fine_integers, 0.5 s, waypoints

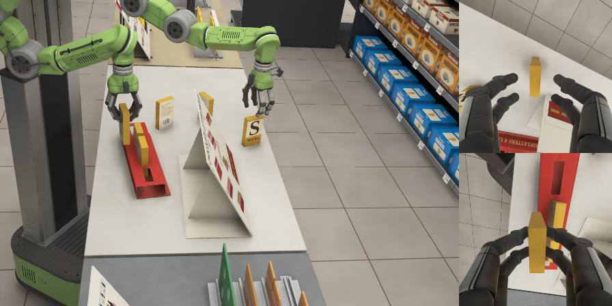R 317 -98 981, 1 -1 -100, 66 75 0, 16, tips 19 -13 146, 18 18 146, -18 18 146, -18 -14 146. L 622 262 951, 0 0 -100, 85 -52 0, 55, tips 18 35 146, 18 -35 146, -18 -36 147, -18 35 146. Base. Camera 1237 -1317 1864, -34 76 -55, 88 46 9
31667,-9807,98090,11084,29271,-79,1572,1895,-1333,14645,1842,1839,14603,-1842,1764,14610,-1842,-1419,14613,62230,26173,95114,-27372,-15391,41,5457,1829,3529,14641,1842,-3527,14642,-1842,-3560,14700,-1842,3509,14648,0,0,0

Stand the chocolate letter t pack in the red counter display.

26030,20,97430,12984,28609,-50,105,1888,378,13872,1842,-647,13523,-1842,-642,13553,-1842,903,13475,62236,26181,95145,-27481,-15214,33,5378,1829,3515,14640,1842,-3542,14644,-1842,-3575,14700,-1842,3559,14648,12,-22,-1
